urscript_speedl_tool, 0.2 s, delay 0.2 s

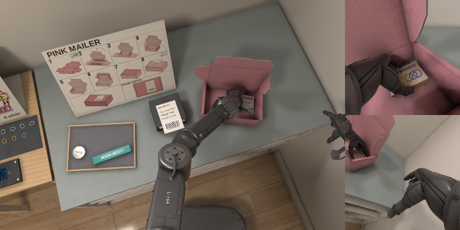R 523 914 246, -1 99 17, -7 -17 98, 61, tips 13 -11 103, 13 89 104, 5 37 62, -9 33 56, -18 33 50. L 284 1072 392, 40 91 -7, -16 0 -99, 37, tips 13 -6 105, 13 -73 105, 5 -38 53, -9 -36 47, -18 -35 43. Base. Camera 1888, 0 95 30, 100 0 0

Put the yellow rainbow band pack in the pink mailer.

speedl(in_tool([0.000, 0.000, 0.000, 0.00, 0.00, 0.00]), a=5) # right
rq_move(63) # right
set_thumb([0.000, 0.000, 0.000]) # right
set_index([0.000, 0.000, 0.000]) # right
set_middle([0.000, 0.000, 0.000]) # right
set_ring([0.000, 0.000, 0.000]) # right
set_little([0.000, 0.000, 0.000]) # right
speedl(in_tool([0.000, 0.000, 0.000, 0.00, 0.00, 0.00]), a=5) # left
rq_move(131) # left
set_thumb([-0.005, 0.086, 0.005]) # left
set_index([-0.006, -0.083, 0.004]) # left
set_middle([0.000, 0.000, 0.000]) # left
set_ring([0.000, 0.000, 0.000]) # left
set_little([0.000, 0.000, 0.000]) # left
set_base([0.000, 0.000, 0.00])
